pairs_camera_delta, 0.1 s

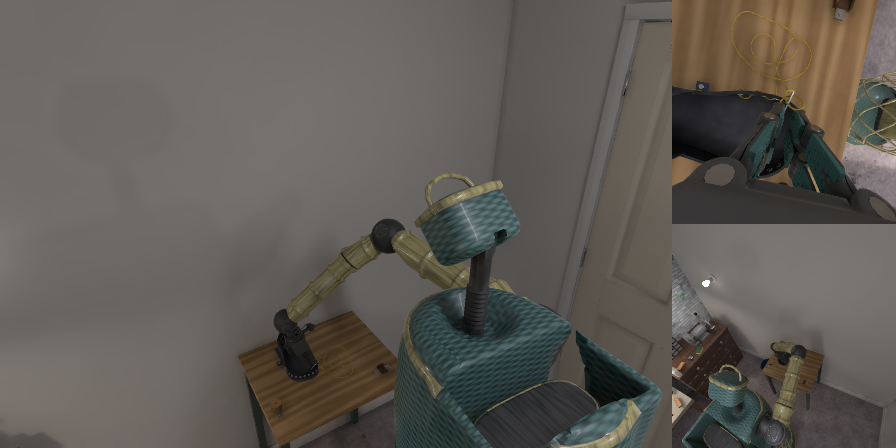R -104 526 1616, 33 78 53, 41 39 -83, 12. Camera 1313, -5 -89 -45

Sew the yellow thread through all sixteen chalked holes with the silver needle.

position x=+14 y=-11 z=+2 rotation rx=+4.0 ry=+3.7 rz=-7.8
